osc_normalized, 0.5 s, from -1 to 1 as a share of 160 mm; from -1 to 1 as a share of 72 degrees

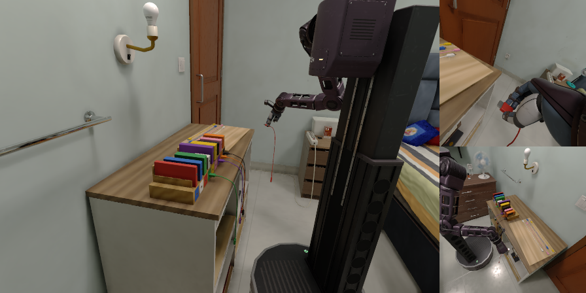R 106 -537 874, 29 -10 -95, -30 -95 0, 11, tips 14 28 105, 20 51 105, 6 51 105, -9 36 47, -18 35 42. Base. Camera 482 774 1214, -6 -94 -34, -100 6 3

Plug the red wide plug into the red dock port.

[0.003, -0.002, 0.002, 0.002, 0.001, 0.000, 1.00, 0.000, 0.000, 0.000, 0.000, 0.000, 0.000, 0.000, 0.000, 0.000, 0.000, 0.000, 0.000, 0.000, 0.000, 0.000, 0.067, 0.269, 0.024]
